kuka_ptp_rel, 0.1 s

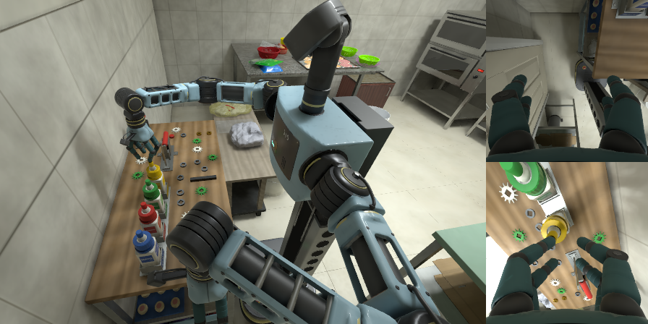R joints 81 34 -72 74 79 -100 61, 569 -204 1070, 1 0 -100, 92 -39 1, 30, tips 19 -24 132, 19 22 131, -19 21 131, -19 -22 131. L joints 109 86 -92 124 -79 103 -50, 363 341 1139, 0 0 -100, 0 -100 0, 112, tips 19 66 131, 19 -66 131, -19 -66 131, -19 66 131. Torso joints 782. Base. Camera 350 501 1628, -17 -73 -66, -98 18 5

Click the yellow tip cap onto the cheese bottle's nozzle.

R: PTP_REL {A1 -0.18, A2 0.46, A3 0.15, A4 1.11, A5 0.11, A6 -0.16, A7 0.61}
R: GRIP(31.1)
R: SET_thumb({thumb_x -0.3, thumb_y -0.9, thumb_z 0.4})
L: PTP_REL {A1 0.01, A2 0.05, A3 0.01, A4 0.09, A5 0.01, A6 0.00, A7 0.04}
